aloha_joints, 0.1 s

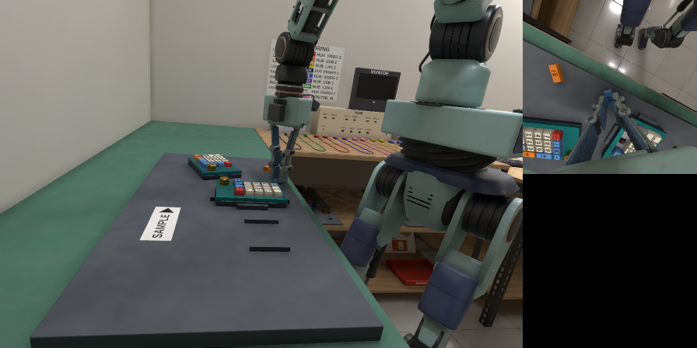R joints -11 51 -50 131 76 38 63, 328 -192 48, 1 0 -100, -33 95 0, 14. Torso joints 415. Camera 748 374 253, -52 -80 -29, -85 52 10
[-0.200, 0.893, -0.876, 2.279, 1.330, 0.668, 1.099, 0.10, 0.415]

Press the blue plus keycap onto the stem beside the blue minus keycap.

[-0.201, 0.891, -0.878, 2.279, 1.327, 0.669, 1.101, 0.00, 0.415]
